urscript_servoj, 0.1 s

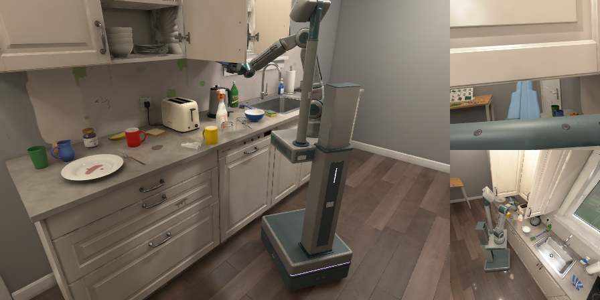R joints -47 10 10 117 -54 -73 42, 208 537 1384, -34 89 30, 94 35 0, 0. Torso joints 574. Base. Camera -1238 863 1508, 89 -22 -40, -24 -97 -1
servoj([-0.8265, 0.1676, 0.1767, 2.0344, -0.9446, -1.2707, 0.7337])
rq_move(255)
set_torso([0.574])
set_base([0.000, 0.000, 0.0000])

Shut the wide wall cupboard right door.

servoj([-0.8231, 0.1372, 0.1822, 1.9823, -0.9604, -1.2262, 0.8054])
set_base([0.000, 0.000, -0.0001])
